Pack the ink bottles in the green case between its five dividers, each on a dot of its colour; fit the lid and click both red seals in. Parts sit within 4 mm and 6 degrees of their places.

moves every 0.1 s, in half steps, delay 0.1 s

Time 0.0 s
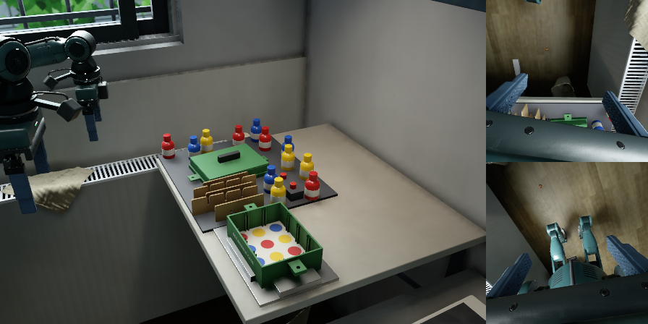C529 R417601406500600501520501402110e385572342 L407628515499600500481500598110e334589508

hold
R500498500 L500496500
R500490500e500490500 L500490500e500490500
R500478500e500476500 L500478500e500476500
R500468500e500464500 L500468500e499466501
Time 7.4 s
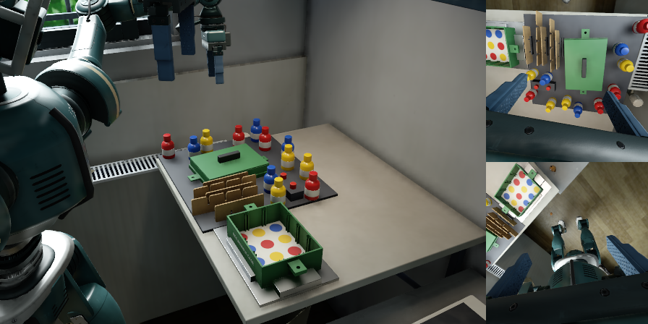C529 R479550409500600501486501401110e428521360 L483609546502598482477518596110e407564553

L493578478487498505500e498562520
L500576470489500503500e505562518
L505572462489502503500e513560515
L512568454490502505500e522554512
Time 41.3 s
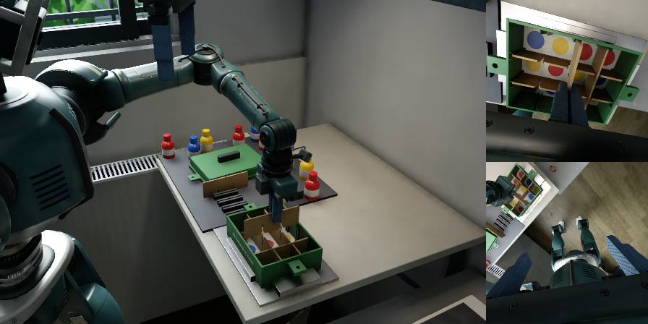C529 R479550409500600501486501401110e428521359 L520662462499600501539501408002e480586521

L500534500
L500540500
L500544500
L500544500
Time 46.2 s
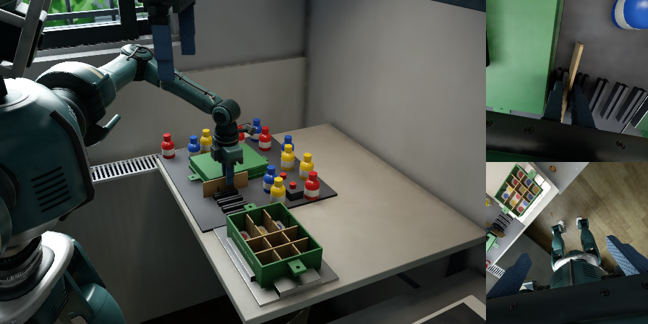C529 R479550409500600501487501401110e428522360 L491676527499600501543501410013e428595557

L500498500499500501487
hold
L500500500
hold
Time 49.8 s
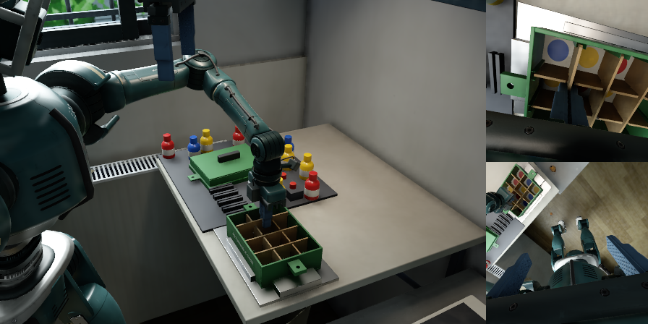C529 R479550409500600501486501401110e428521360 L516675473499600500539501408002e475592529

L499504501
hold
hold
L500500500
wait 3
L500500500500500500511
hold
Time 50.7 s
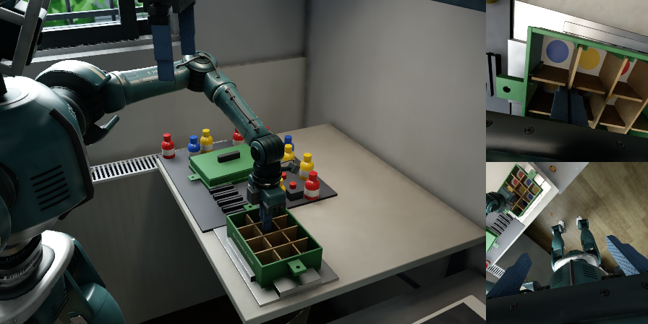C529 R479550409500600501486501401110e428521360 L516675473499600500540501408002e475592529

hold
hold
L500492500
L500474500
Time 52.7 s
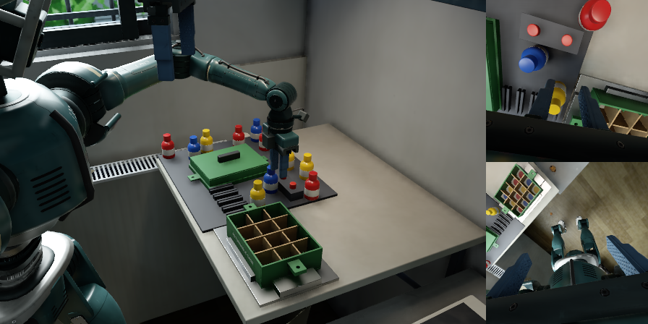C529 R479550409500600501486501401110e428522360 L526659512499600501544501410036e460589543

L471486493e484492512
L453490487e471498520
L440498483e461500524
L448506485
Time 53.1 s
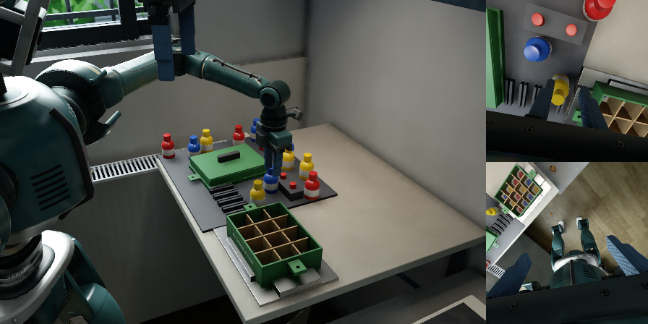C529 R479550409500600501486501401110e428521360 L518657510499600501544501410036e454588547

L466512490
L484510496
L496504499
hold
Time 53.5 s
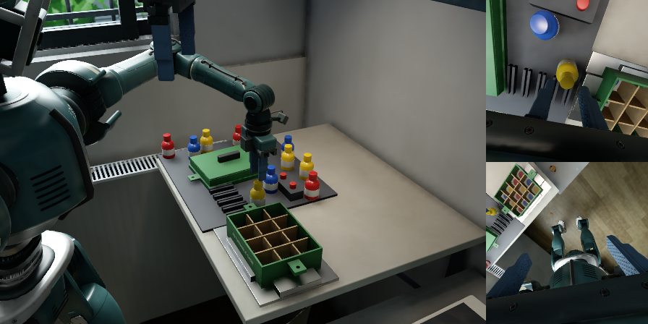C529 R479550409500600501486501401110e428521360 L512659508499600501544501410036e451589549

hold
L500512500
L500524500
L500528500
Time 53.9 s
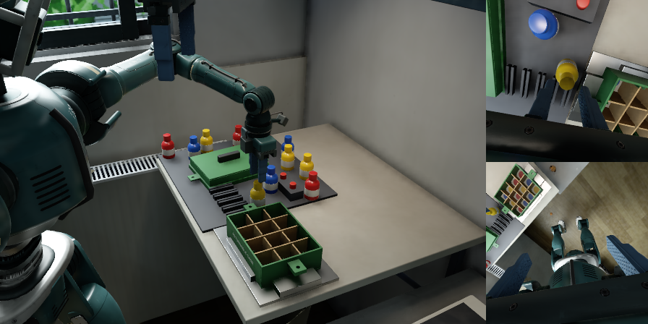C529 R479550409500600501486501401110e428521360 L512662508499600501544501410036e452589549

L500528500
L500526500
L499522501
L500512503
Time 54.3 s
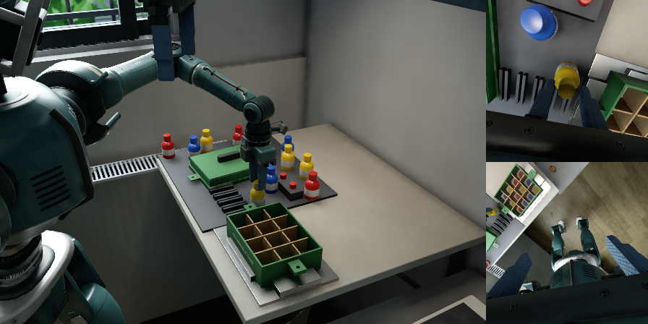C529 R479550409500600501486501401110e428521360 L512667508499600501544501410036e453591548

hold
hold
L499500499500502500482
hold
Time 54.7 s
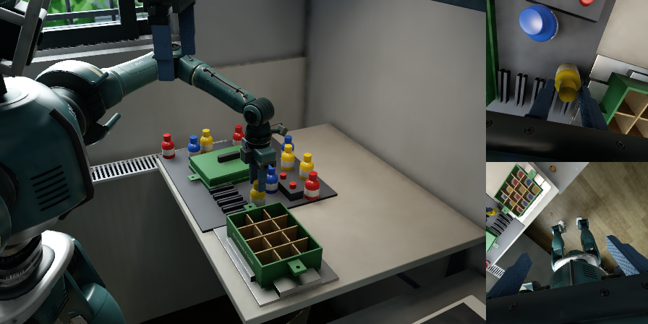C529 R479550409500600501486501401110e428521360 L512667508499600501543501410032e453591548

L500500500
hold
L501496499
L501478499500500500495
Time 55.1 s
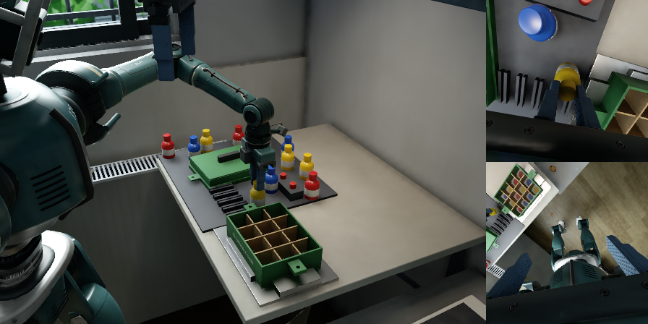C529 R479550409500600501486501401110e428521360 L512667508499600501543501410022e453591548

L501454493
L500434473
L502424450
L504434425500500500500e537472474
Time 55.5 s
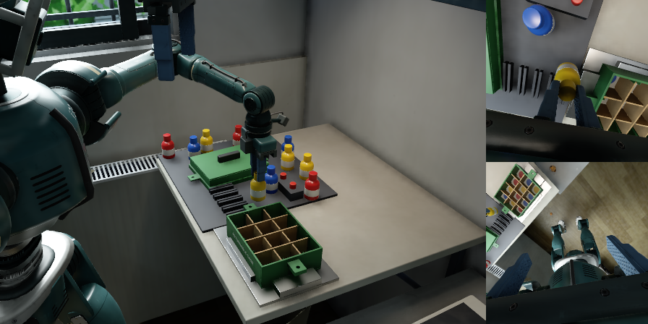C529 R479550409500600501486501401110e428521360 L512654502499600501543501410022e454588547

L504452406e548470465
L505472396e559476453
L505484394e561486448
L505494391e564484436
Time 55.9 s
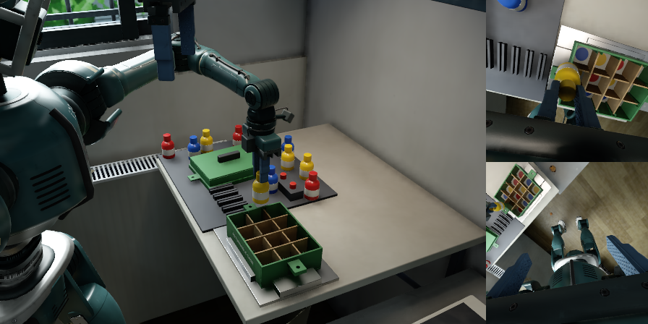C529 R479550409500600501487501401110e428521359 L513647480499600501543501410022e466583537

L505500391
L506500392
L505502394
L505504396
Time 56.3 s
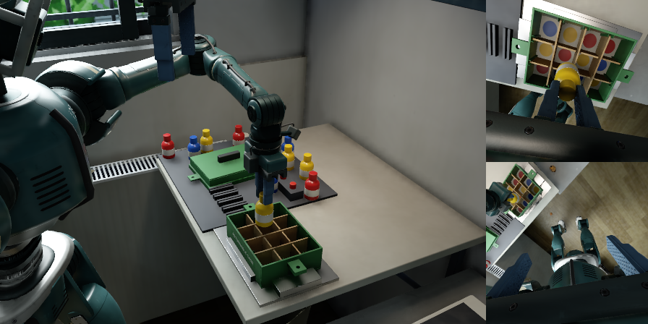C529 R479550409500600501486501401110e428522360 L514647456499600501543501410022e479581521

L506508402e540498423
L505512426e527498441
L502516453e517504461
L500512479
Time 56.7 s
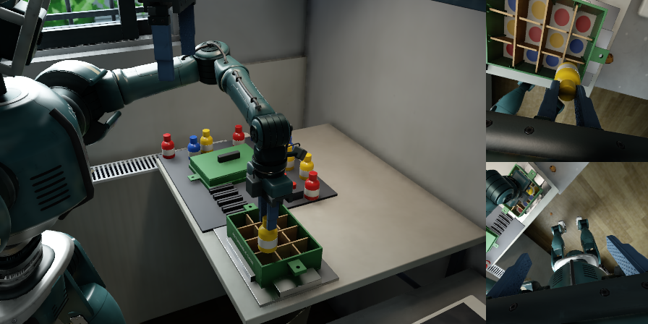C529 R479550409500600501486501401110e428521360 L515650439499600501543501410022e486581507

L500504494
hold
hold
L500508500
L499520501
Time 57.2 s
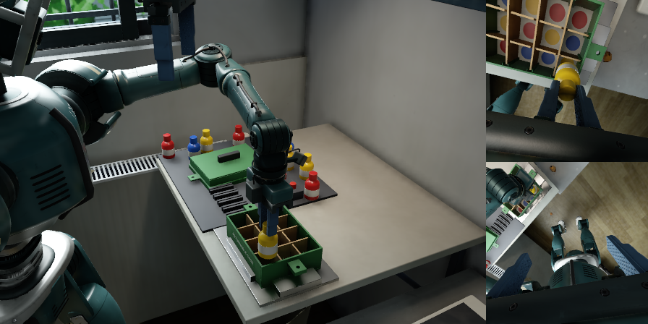C529 R479550409500600501486501401110e428521359 L515651439500600501543501410022e486582507

L499532501
L500540500
L500546500
L500550500
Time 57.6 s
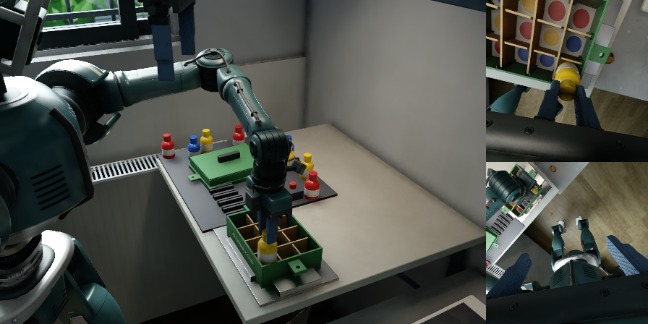C529 R479550409500600501486501401110e428521359 L515658439499600501543501410022e487586506

L500542500
L500532500e503512494
L500516500e500504500
L500504500e500500500
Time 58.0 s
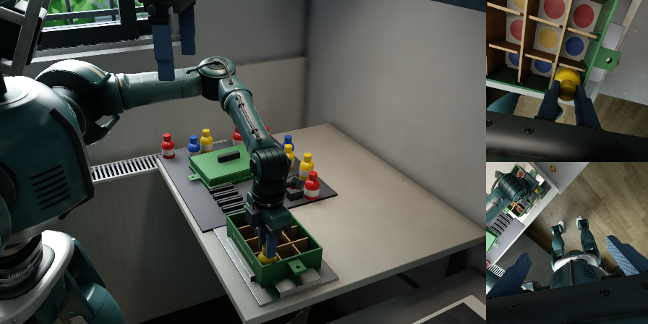C529 R479550409500600501486501401110e428521359 L515666439499600501543501410022e487589505

Le500500500
hold
L500500500500500500513
hold
hold
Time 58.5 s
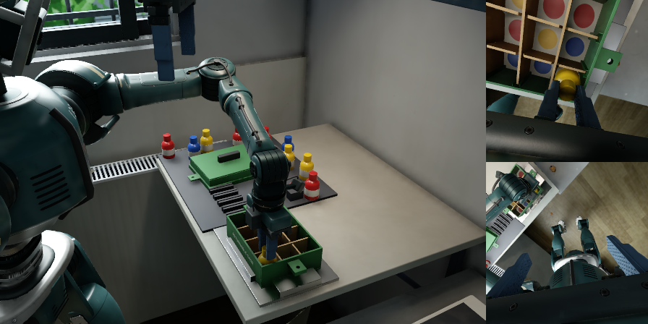C529 R479550409500600501486501401110e428521359 L515666439500600501543501410035e487589505

hold
L500498500
L500482500
L503464506
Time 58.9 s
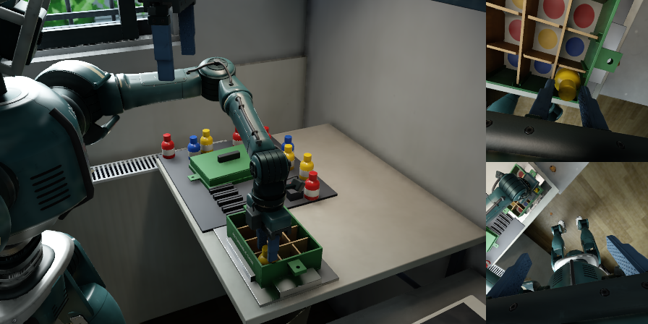C529 R479550409500600501486501401110e428521359 L515664439500600501543501410035e487589505

L514458532
L528462561500500497500e481478545
L536474579501500496500e476484553
L539486587503500497500e474492552
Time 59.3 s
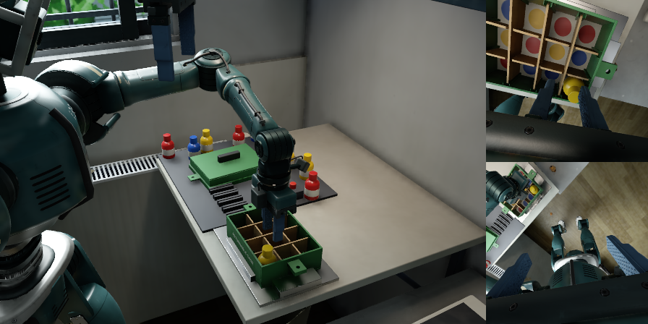C529 R479550409500600501487501401110e428521359 L520657450501600501543500410035e484585514

L539492590503500497500e474498549
L541494592504500496500e472500548
L541498592503500494500e476498538
L539500590
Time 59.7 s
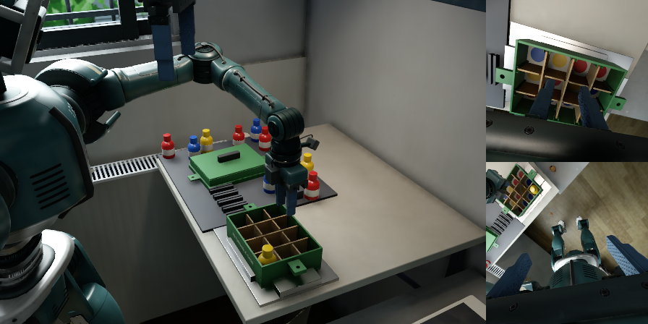C529 R479550409500600501486501401110e428521359 L530656473505600503543500410035e478584524

L542498590501500496500
L541500592504500496500
L541502592504498496500
L541502589501498496500
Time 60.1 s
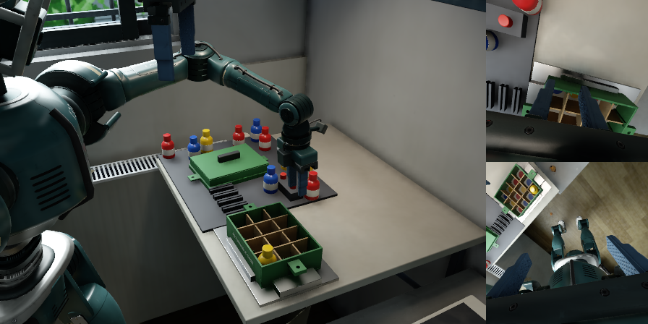C529 R479550409500600501486501401110e428521360 L538656490507600504544501410035e474586530

L539502587501500496500e487502515
L538502586504500496500e493500507
L539504585504500496500e497506503
L536508579501500496500e499510501
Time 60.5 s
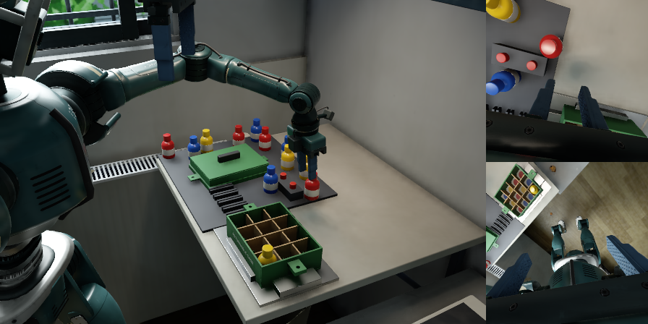C529 R479550409500600501486501401110e428521360 L547657510510599506544501410035e472587532

L528512561501500496500
L517512540
L509506519
hold
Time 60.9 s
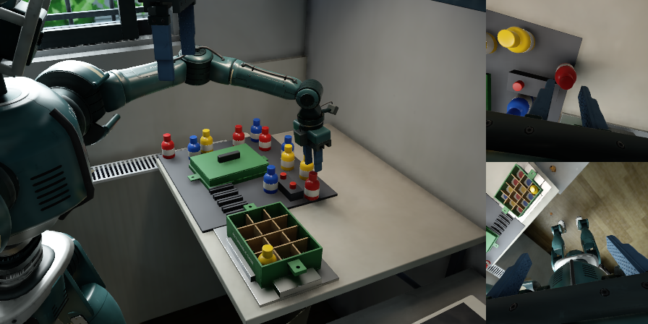C529 R479550409500600501486501401110e428521360 L551659519511599506544501410035e473589532

hold
hold
L500512500
L499524499
L500528497
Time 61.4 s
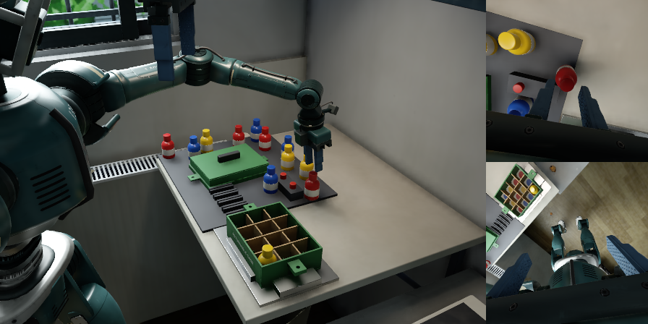C529 R479550409500600501486501401110e428521360 L551661519512599506544501410035e473591531

L501528499
L500526500
L500522500
L500512500
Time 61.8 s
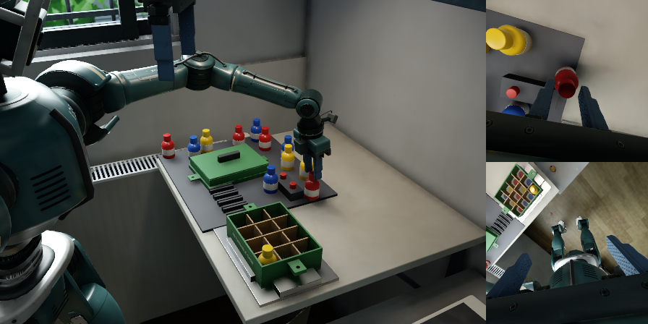C529 R479550409500600501486501401110e428521360 L551666519512599506544501410035e473593531

L500504500
hold
L500500500500500500483
hold
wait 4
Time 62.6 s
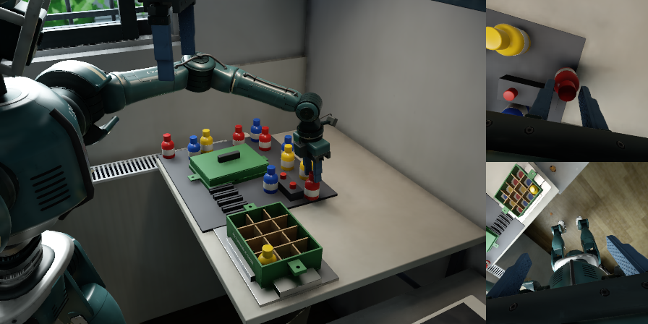C529 R479550409500600501486501401110e428521360 L551668519512599506544501410035e474593531

hold
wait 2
L500500500500500500495
L500490500
L499470499
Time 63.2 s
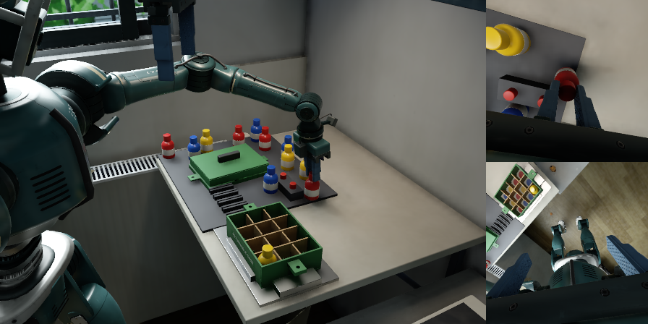C529 R479550409500600501486501401110e428521360 L551667519512599506544501410022e473593531

L498448487
L494432471e494462503
L489432450e499460499
L486442430
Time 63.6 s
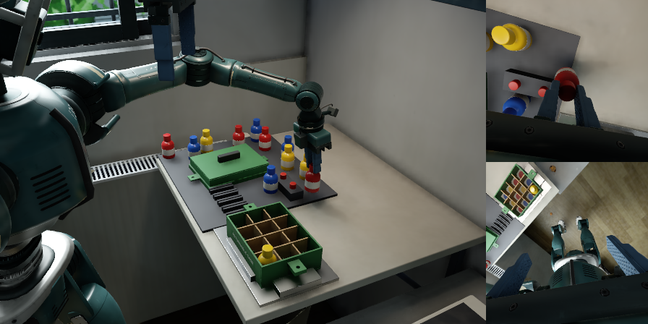C529 R479550409500600501487501401110e428521360 L550654513512599506544501410022e472586532

L485458416
L483474409
L483484403
L483492403
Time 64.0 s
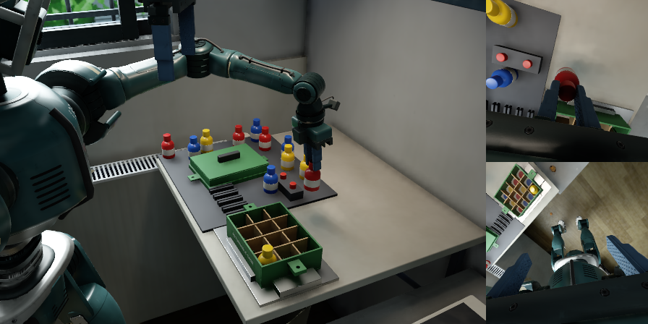C529 R479550409500600501486501401110e428521359 L547647496512599507544501410022e475583528

L483496400e522486464
L481500402
L481500402
L482502405500500500500
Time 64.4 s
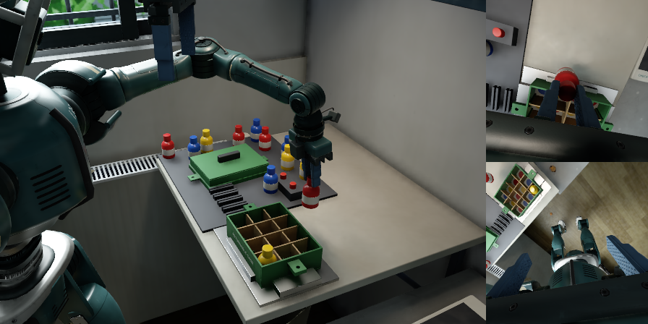C529 R479550409500600501486501401110e428521360 L543647474512599507544501410022e481581519

L483504406
L483506409e524494444
L485512427
L491514448
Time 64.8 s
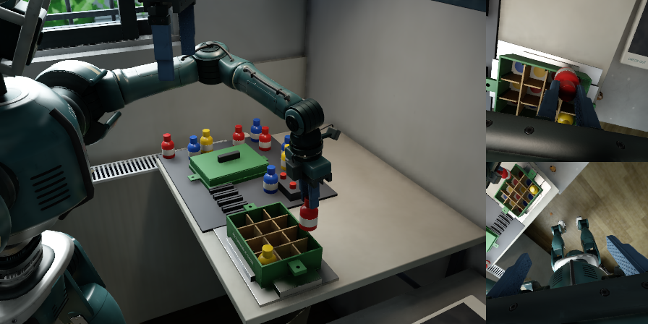C529 R479550409500600501486501401110e428521360 L539648454512599507544501410022e486581507

L494514471
hold
hold
hold
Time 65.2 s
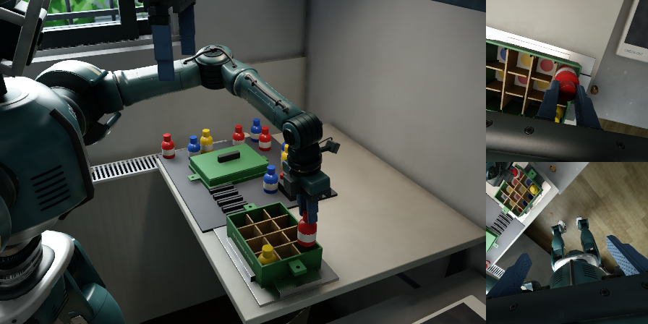C529 R479550409500600501487501401110e428521360 L538650449512599507544501410022e487582505

L500500500
L500502500
L500510500
L499520501
L499530501
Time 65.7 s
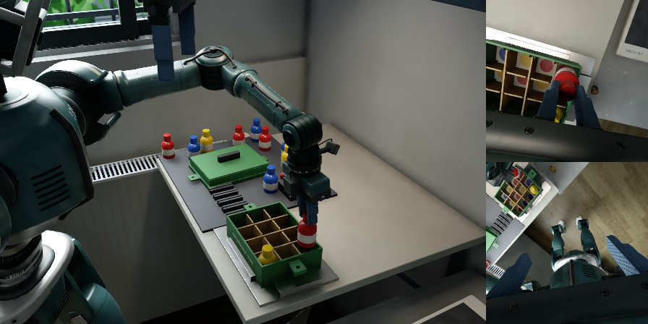C529 R479550409500600501486501401110e428521360 L538653449512599507544501410022e487583505

L500538500
L501546499
L500552500
L500544500e503514494
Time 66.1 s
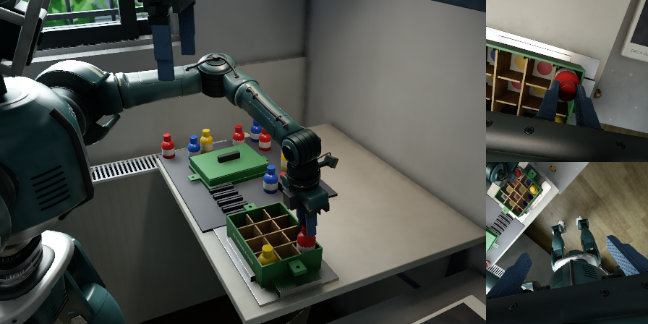C529 R479550409500600501486501401110e428521360 L538663449512599507544501410022e488588504

L499532501
L500516500
hold
hold
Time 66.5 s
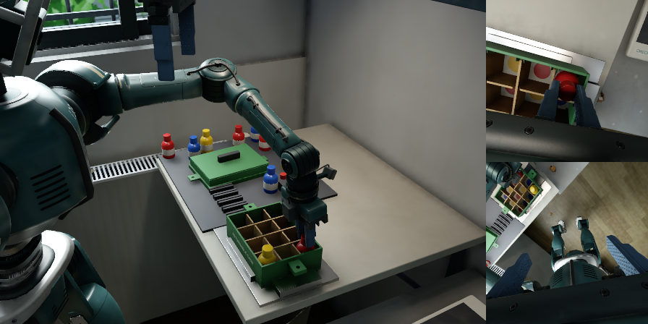C529 R479550409500600501486501401110e428521360 L538666449512599507544501410022e488589503

L500502500500500500513
hold
hold
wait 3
L500496500
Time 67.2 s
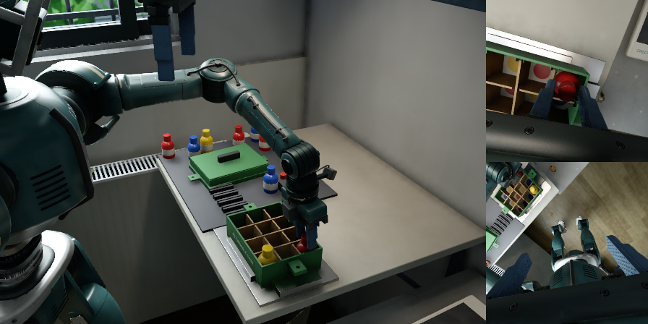C529 R479550409500600501486501401110e428521359 L538667449512599507544501410035e488590503

L500478500
L499460507
L493456537499500501500
L486464571
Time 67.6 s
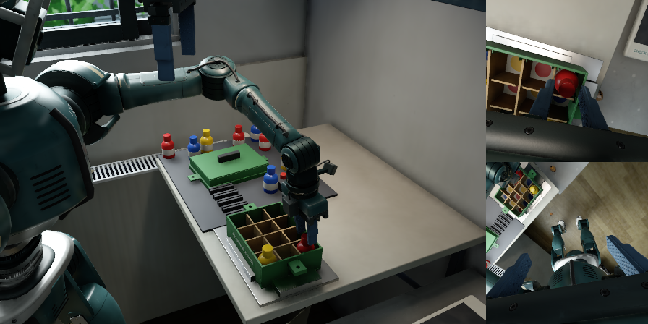C529 R479550409500600501486501401110e428521359 L537660452512599506544501410035e487586507

L481478591499500504500
L480486596497500506500e459488574
L480494599497500506500
L480496599499500504500
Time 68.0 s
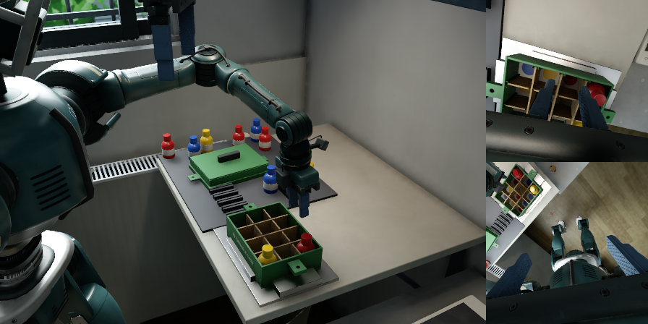C529 R479550409500600501486501401110e428522360 L534656470509599505544500410035e478584524

L480498601497500506500
L479498603497500506500
L478500602499500504500e447500555
L479502600499500504500
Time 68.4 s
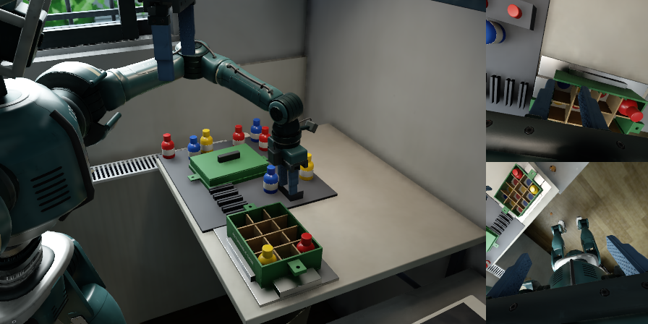C529 R479550409500600501487501401110e428522360 L529656493505600503544500410035e466586538

L480502599497500506500
L482504597
L482506594499500504500
L481508589500500506500
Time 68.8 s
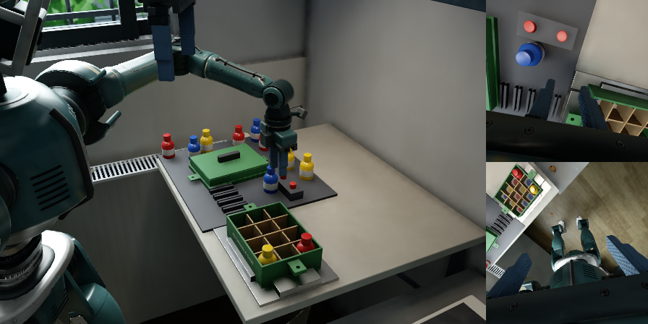C529 R479550409500600501486501401110e428521359 L524657517502600501543500410035e456588546

L488512570
L492514544499500501500
L495508523
L499502507
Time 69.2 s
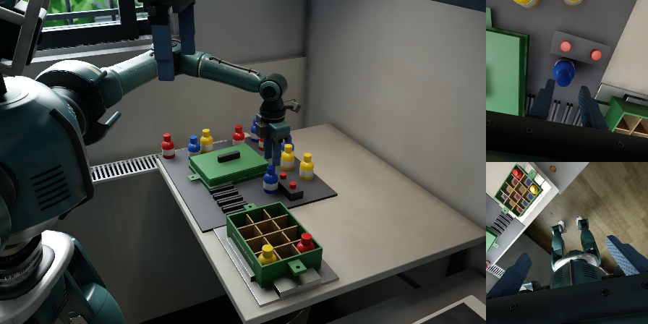C529 R479550409500600501486501401110e428521359 L522659528500600500544500410035e451590549

hold
hold
hold
L500512500
L499522499501500501500
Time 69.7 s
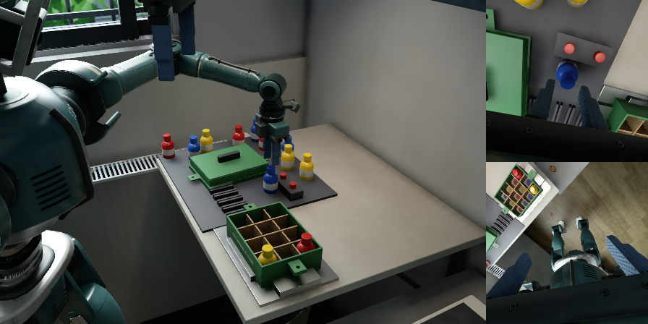C529 R479550409500600501486501401110e428521360 L522659528500600500544500410035e452590549

L499528499
L501528499
L500526500e503500497
L500522500e506498497
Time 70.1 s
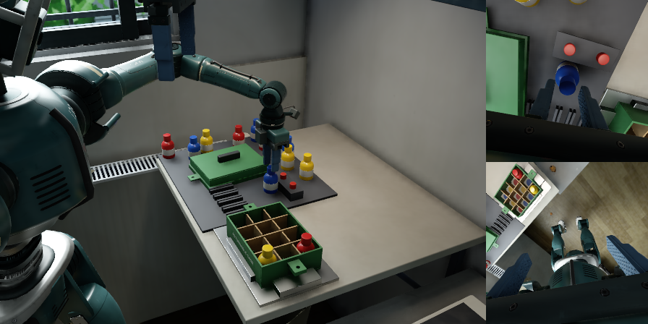C529 R479550409500600501487501401110e428521360 L522666528499600501543501410035e453591548

L500512500
hold
hold
L500500500500500500483
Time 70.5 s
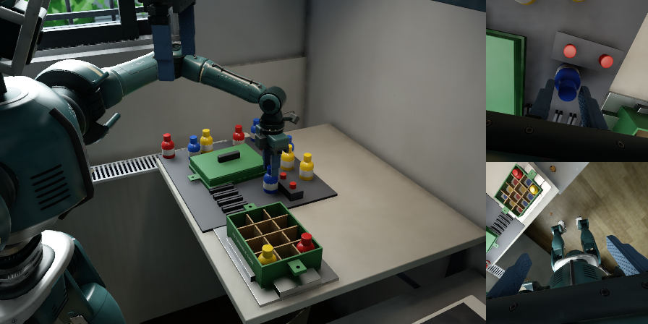C529 R479550409500600501486501401110e428521359 L522668528499600501543501410035e453591548

hold
hold
hold
hold
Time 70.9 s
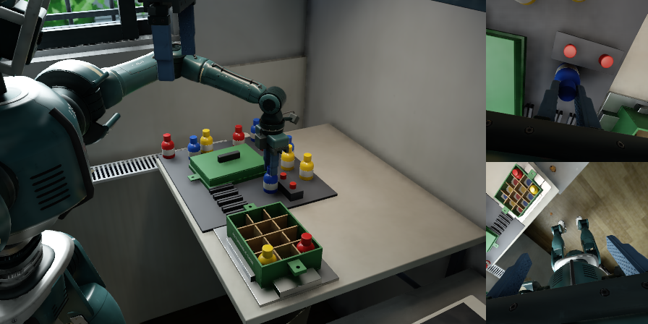C529 R479550409500600501486501401110e428521359 L522668528499600501543501410023e453591548

hold
L500496500500500500495
L501480499
L503460494
L500440476
L501430455
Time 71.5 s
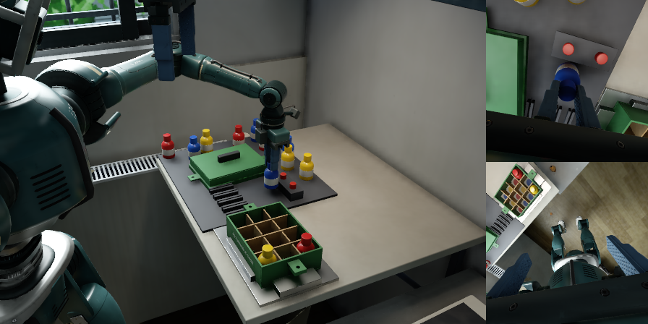C529 R479550409500600501486501401110e428521359 L522660525499600501543501410023e453589548

L504438433
L506454419
L504468409e533478476
L504478404e538478470
